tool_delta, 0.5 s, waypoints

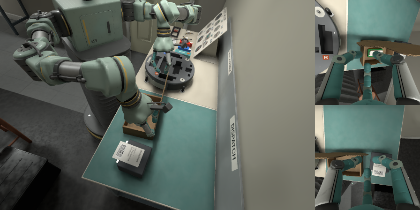R 24 449 246, 38 92 2, -63 28 -73, 30, tips 0 -23 147, 19 11 147, -20 11 147. L 84 477 570, 12 92 -38, 39 -39 -83, 30, tips 0 23 147, 20 -11 147, -20 -12 147. Base. Camera 710, 9 80 59, 99 -11 0

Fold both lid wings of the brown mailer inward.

R500501500500500500501t500501500i500500500m500500499 L514505492497497509499t500500500i500500500m500500500 B500500500
